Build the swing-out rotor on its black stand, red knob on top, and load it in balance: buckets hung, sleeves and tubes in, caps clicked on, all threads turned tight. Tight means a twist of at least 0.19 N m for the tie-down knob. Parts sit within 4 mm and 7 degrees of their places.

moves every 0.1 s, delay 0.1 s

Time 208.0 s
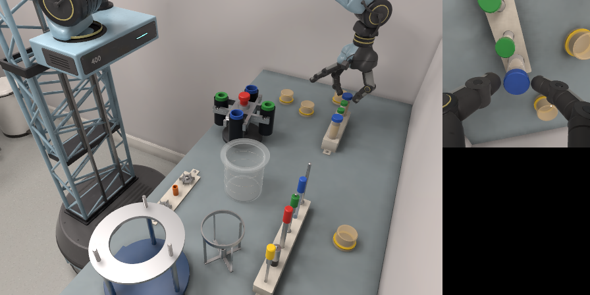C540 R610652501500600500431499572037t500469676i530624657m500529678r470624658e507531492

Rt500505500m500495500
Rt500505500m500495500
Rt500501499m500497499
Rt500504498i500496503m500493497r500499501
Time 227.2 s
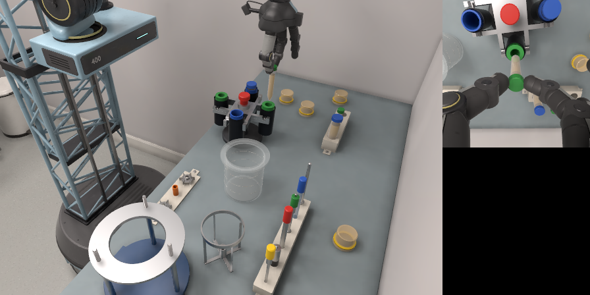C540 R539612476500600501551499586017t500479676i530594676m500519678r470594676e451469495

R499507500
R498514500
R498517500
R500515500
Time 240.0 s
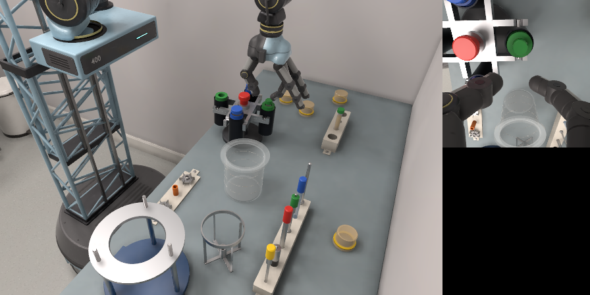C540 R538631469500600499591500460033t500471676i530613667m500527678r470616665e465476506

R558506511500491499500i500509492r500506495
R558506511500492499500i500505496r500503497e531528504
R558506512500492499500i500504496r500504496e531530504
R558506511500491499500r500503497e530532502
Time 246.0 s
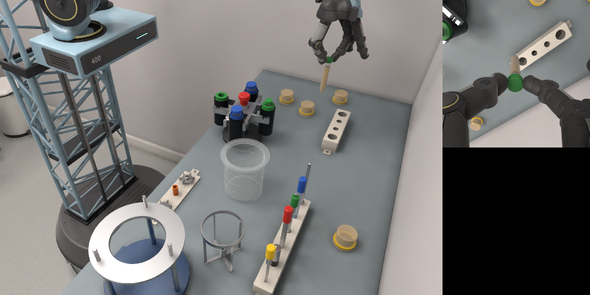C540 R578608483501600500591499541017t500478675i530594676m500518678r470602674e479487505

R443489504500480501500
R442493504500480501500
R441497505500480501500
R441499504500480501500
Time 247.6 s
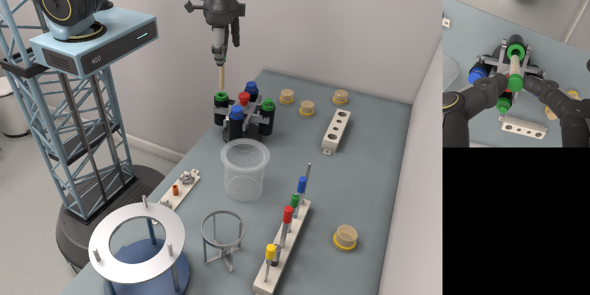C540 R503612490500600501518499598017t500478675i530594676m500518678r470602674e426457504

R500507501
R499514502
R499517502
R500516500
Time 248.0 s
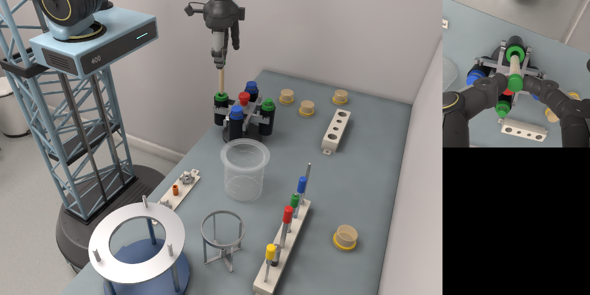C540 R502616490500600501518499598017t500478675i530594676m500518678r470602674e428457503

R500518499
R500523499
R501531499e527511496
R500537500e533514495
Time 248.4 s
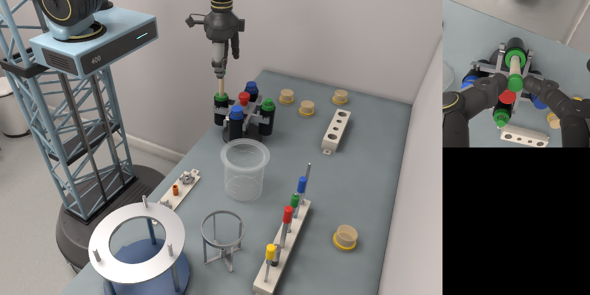C540 R503624490500600501518499598017t500478675i530594676m500518678r470602674e435460501

R500535500e532515494
R500529500e526513494
R500521500e519510496
R500514500e513507498
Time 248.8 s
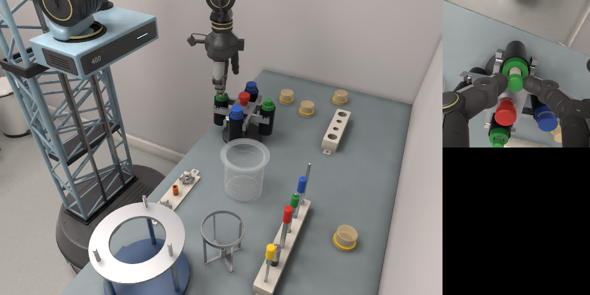C540 R503638490500600501518499598017t500478675i530594676m500518678r470602674e448466499

R500507500e506503499
Re502501499
hold
hold
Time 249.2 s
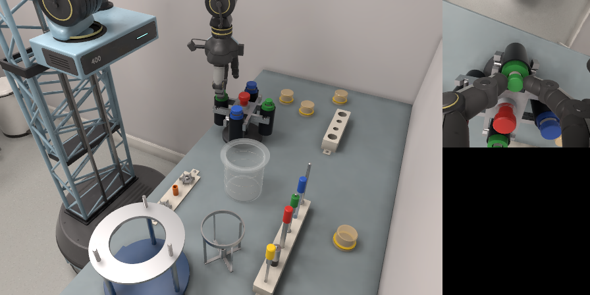C540 R503641490500600501518499598017t500478675i530594676m500518678r470602674e451468498

hold
hold
Rt500506498m500490497r500506497
Rt500503499m500496498r500503499
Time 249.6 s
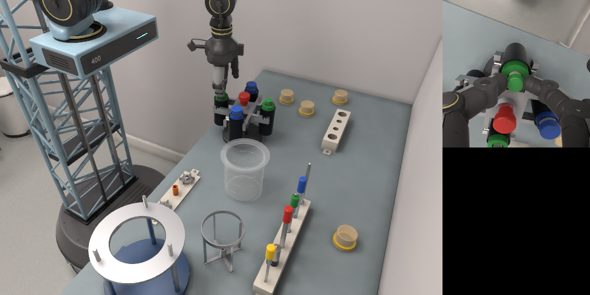C540 R503641490500600501518499598017t500478675i530594676m500518678r470602674e451468498

Rt500499500m500501500r500499500
R500498500r500497502
R503487502t500499500
R508477506500499500500
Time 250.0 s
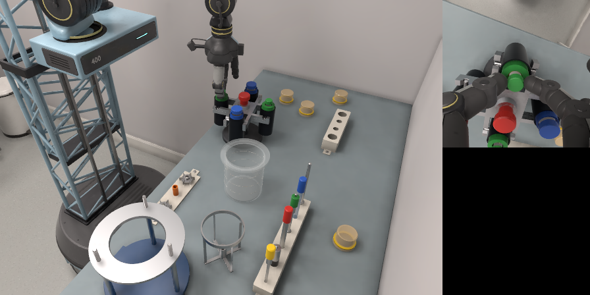C540 R503640490500600501518499598020t500476676i530594676m500520678r470600675e451468498

R521477516t500499500i500506497m500502500r500506496
R535485527500499500500t500495500m500505500r500505497
R544493533500499500500t500491500i500515492m500510500r500509494
R545496534t500489500i500517490m500512500r500514490e522511517
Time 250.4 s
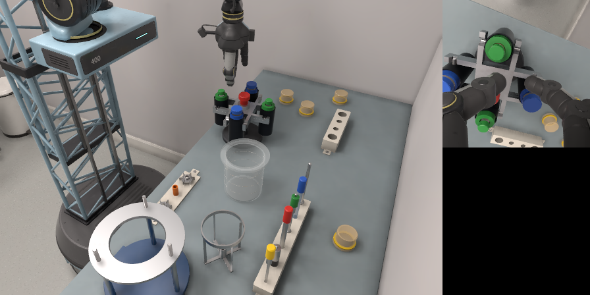C540 R516632500500600500517500599028t500472676i530601673m500524678r470604673e450467503

R544497534500499500500t500488500i500516490m500513500r500511492e524512517
R544498534500498500500t500488500i500514490m500512500r500516488e524514516
R545500534t500490500i500511492m500510500e525515515
R544502534t500494500i500508494e526517515
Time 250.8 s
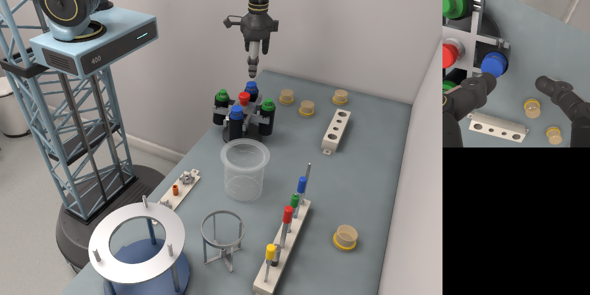C540 R534631514499600500515500599055t500460676i530620661m500538678r470617664e460472510

R544505534501499499500i500504496r500508493e528519515
R544510533501498499500r500505496e529522515
R542516532500498499500i500501499e532526515
R539522530i500505496e533529515
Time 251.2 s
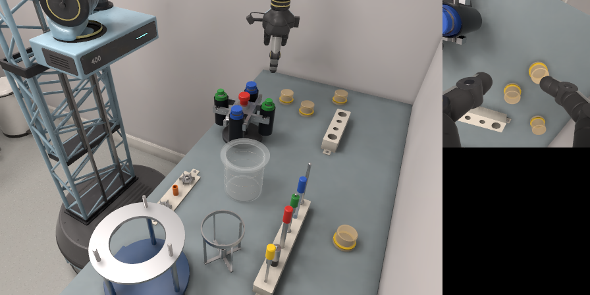C540 R552635527499600500513500599061t500457676i530620661m500541678r470624658e473482517

R535531527500499499500i500505496e534533514
R530539523e534536513
R522546516500499499500e532536511
R515548511500498499500e529535509
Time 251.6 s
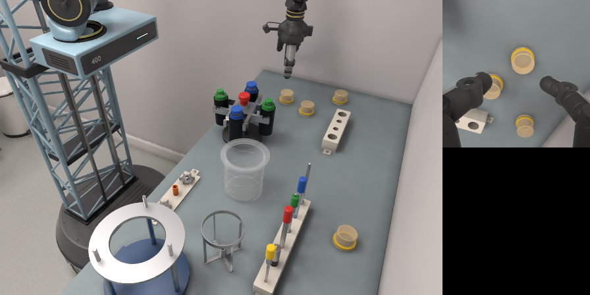C540 R564647536499600500512500599061t500457676i530624658m500541678r470625657e484492521

R507543506e522528506
R503532501e515520503
R500517499e507510500
Re502503499
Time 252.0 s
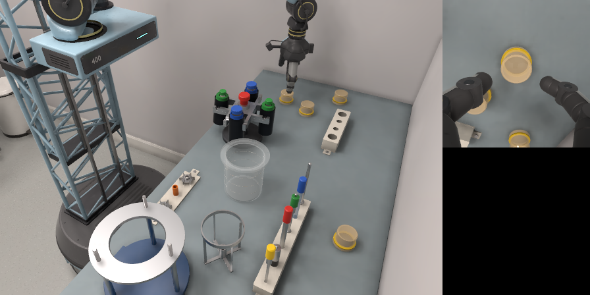C540 R567663539499600500510500599061t500457676i530623658m500541678r470625657e493505524

hold
hold
hold
hold
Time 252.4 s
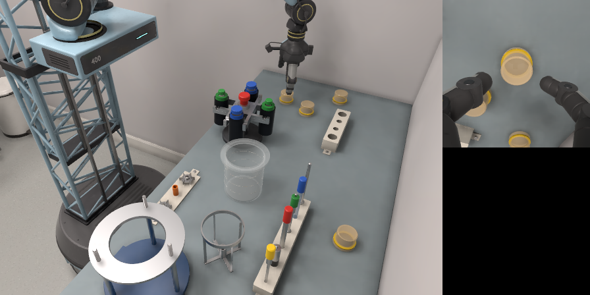C540 R567664539500600500510500599061t500457676i530623658m500541678r470625657e494505524

hold
hold
hold
hold
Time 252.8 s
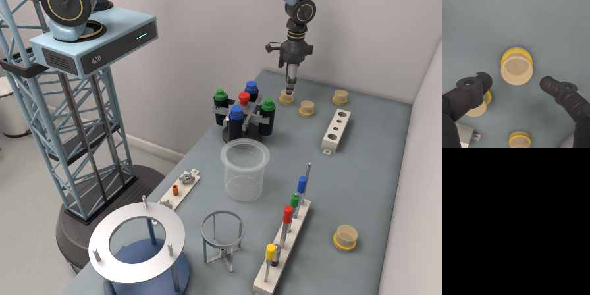C540 R567664539500600500510500599061t500457676i530623658m500541678r470625657e494505524

hold
hold
hold
R499511501
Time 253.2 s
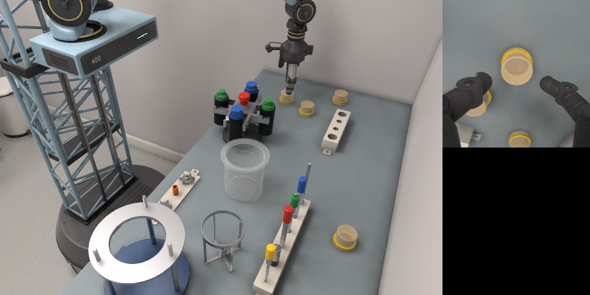C540 R567664539500600500510500599061t500457676i530623658m500541678r470625657e494505524

R498522501
R498527501
R500523500t500502500m500498500
R500514500t500505500m500495500
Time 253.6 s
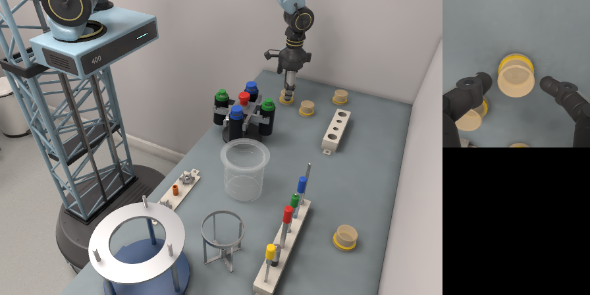C540 R567672539500600500510500599061t500457676i530623658m500541678r470625657e497510525

R500507500
R500501500t500505500m500495500
Rt500505500m500495500
Rt500505500m500495500
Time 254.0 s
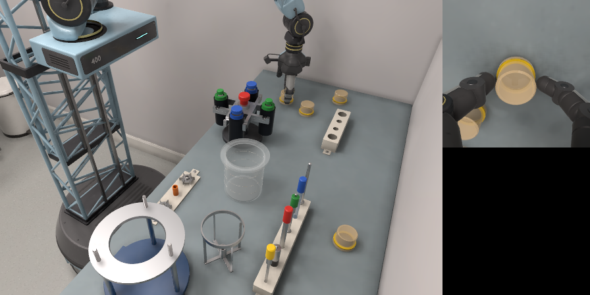C540 R566675539500600500510500599051t500462676i530623658m500536678r470625657e499513525

R500500500t500505500m500495500
Rt500505500m500495500
Rt500505499i500501499m500492498r500499501
Rt500515496i500498502m500476492r500495504
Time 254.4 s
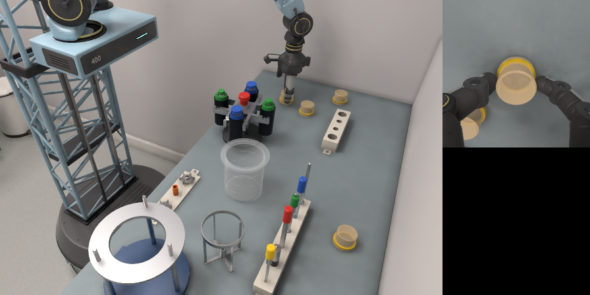C540 R567675539500600500510500599044t500465676i530623658m500533678r470625657e499513525

Rt500525491i500494505m500461484r500493506
Rt500528489i500491507m500458481r500493506
Rt500529489i500490507m500458481r500492506
R500497500i500493505r500492506
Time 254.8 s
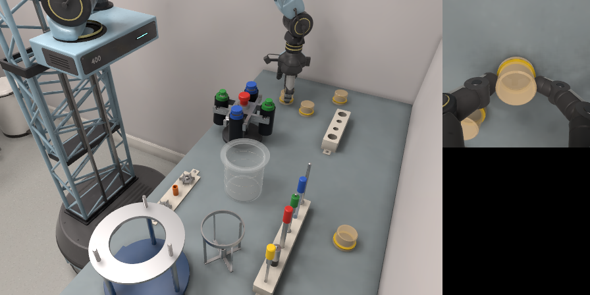C540 R567675539500600500510500599040t500467675i530614666m500531677r470618663e499513525

R499485499501498500500t500528490r500492506
R497471497501496500500i500501499r500492505
R490459489500492500500r500492505e479468489
R481455481500488500500e474462484
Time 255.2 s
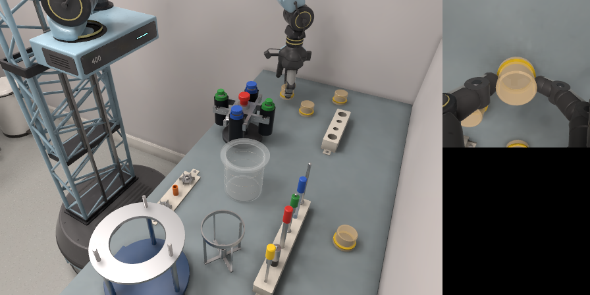C540 R566667538500600501506499600040t500467675i530605672m500531677r470608670e496508523

R475456474500485500500i500504498r500494503
R471459469500485501500
R470462468500485501500r500495502
R469463468500485501500r500495502
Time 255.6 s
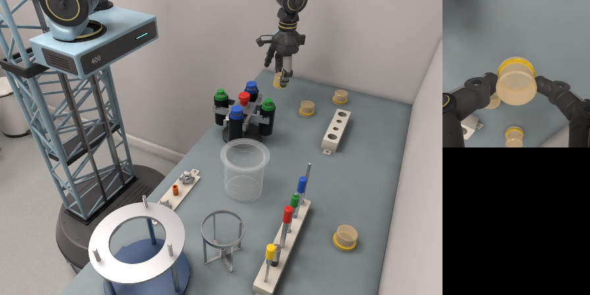C540 R554648526501600501483500599040t500467675i530607671m500531677r470600674e481489512

R468463468500485501500i500499500r500495502
R468464467500485501500
R468466466500485501500i500497501r500497501
R469472467500486501500i500495503
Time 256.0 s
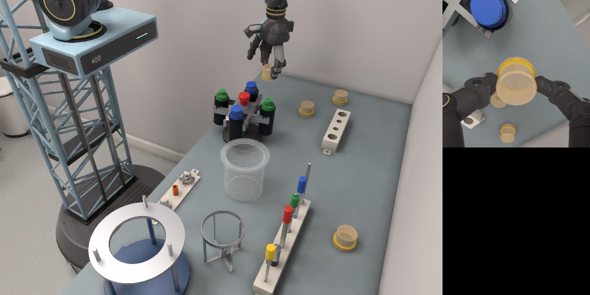C540 R541633513501600501462500593040t500467675i530605671m500531677r470596676e465476501

R474486473500488501500i500494503
R481500481500491501500i500494503
R491505491
Ri500496502
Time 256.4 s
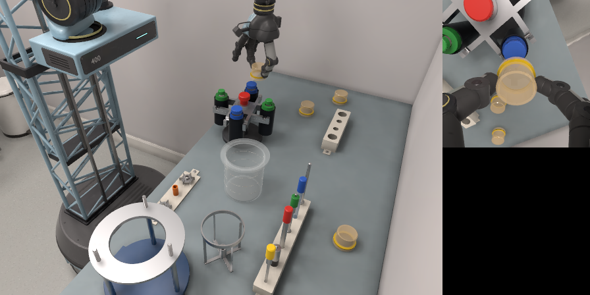C540 R533630504500600501451499587040t500467675i530599674m500531677r470594676e458472496

R500500500
Re500500505
hold
hold
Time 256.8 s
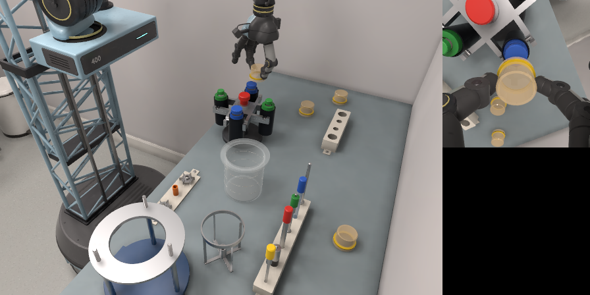C540 R533630504500600501451499587040t500467675i530596676m500531677r470594676e458472496

hold
hold
hold
hold
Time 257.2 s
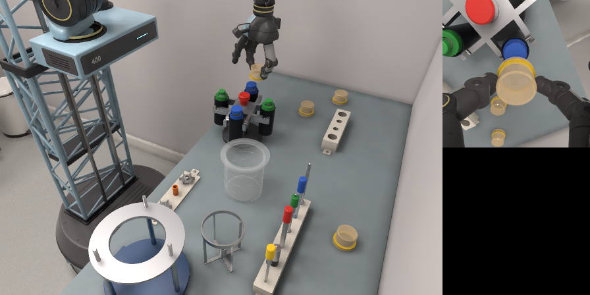C540 R533630504500600501451499587040t500467675i530596676m500531677r470594676e458472497

hold
hold
hold
hold
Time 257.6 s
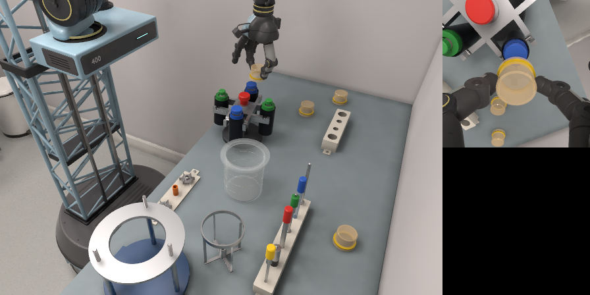C540 R533630504500600501451499587040t500467675i530596676m500531677r470594676e458472497

hold
hold
hold
hold
